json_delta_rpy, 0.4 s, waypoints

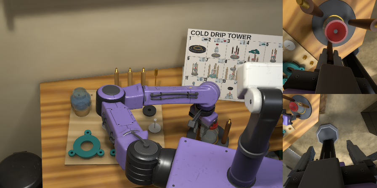R 341 -109 409, 0 0 -100, 0 -100 0, 94. L 458 130 121, 0 0 -100, -50 -87 0, 19. Base. Camera -529 100 1377, 65 17 -74, 28 -96 2

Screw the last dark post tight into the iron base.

{"right": {"position": {"x": 0.8, "y": 0.2, "z": 0.0}}, "left": {"position": {"x": 0.2, "y": 0.5, "z": -4.0}, "rotation": {"roll": 0.5, "pitch": 0.1, "yaw": -69.2}, "grip": 0.09}}
